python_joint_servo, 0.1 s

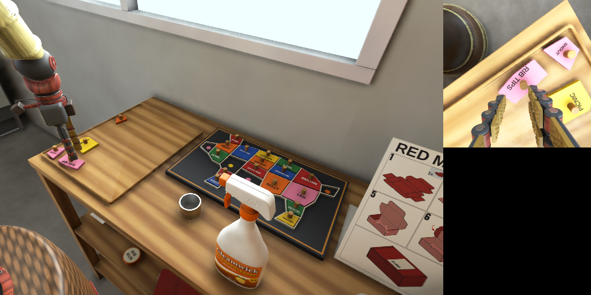R joints -57 18 40 93 -2 29 77, 322 438 922, 1 -1 -100, 33 94 0, 34. Torso joints 311. Base. Camera 216 -310 1450, 57 54 -63, 72 -69 6
arm.servo_j([-0.989, 0.309, 0.691, 1.623, -0.027, 0.513, 1.352])
arm.gripper.move(0.034)
torso.move(0.311)
base.move(0.000, 0.000, 0.000)

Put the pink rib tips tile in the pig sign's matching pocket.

arm.servo_j([-1.017, 0.329, 0.689, 1.602, 0.001, 0.506, 1.330])
